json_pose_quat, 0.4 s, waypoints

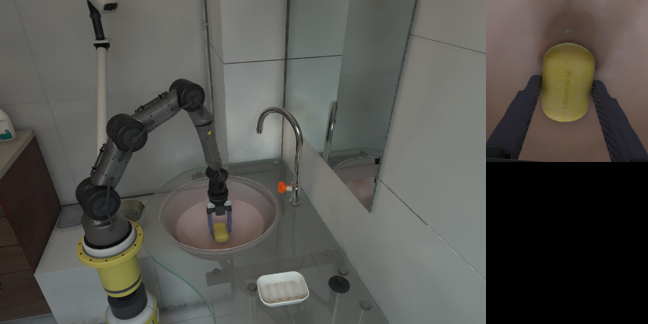R 324 158 708, 0 0 -100, 100 0 0, 54. Camera 231 -749 1516, 17 85 -50, 98 -21 -2
{"arm": {"position": [0.324, 0.158, 0.708], "rotation": [0.001, -0.708, -0.706, 0.002], "gripper": 0.054}}

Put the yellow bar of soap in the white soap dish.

{"arm": {"position": [0.326, 0.148, 0.766], "rotation": [0.000, -0.662, -0.750, 0.001], "gripper": 0.048}}
